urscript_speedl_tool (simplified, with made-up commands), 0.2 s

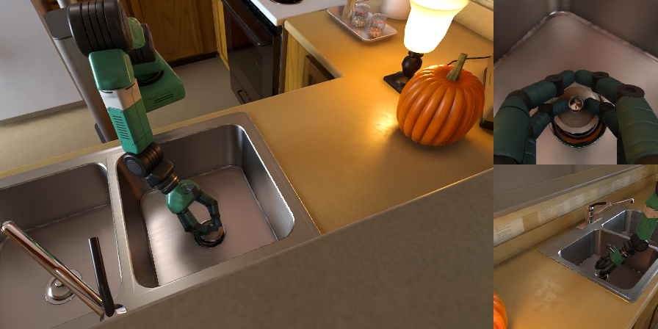R -119 759 439, 63 69 -37, -51 0 -86, 0, tips 18 -7 146, 18 6 145, -18 16 146, -18 -17 146. Camera 815, -3 76 65, 100 4 0

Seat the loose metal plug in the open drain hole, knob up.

speedl(in_tool([-0.020, 0.005, 0.000, 0.00, 0.00, 0.00]), a=5)
rq_move(255)
set_thumb([0.000, 0.000, 0.000])
set_index([0.000, 0.000, 0.000])
set_middle([0.000, 0.000, 0.000])
set_ring([0.000, 0.000, 0.000])
